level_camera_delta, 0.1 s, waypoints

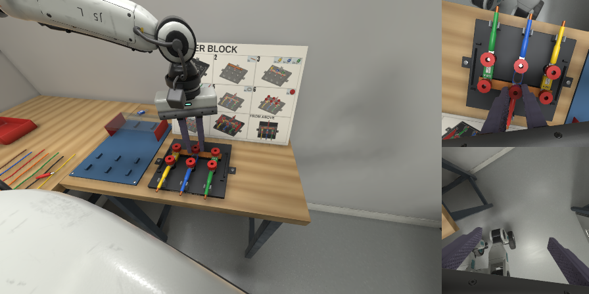R 408 179 16, 0 100 0, 69 0 -73, 128. L -75 310 305, 0 100 -1, -98 0 -19, 25. Base. Camera 365, 0 71 70, 100 0 0

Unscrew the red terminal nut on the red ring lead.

R500500500 L501500501500424501476 B500500500
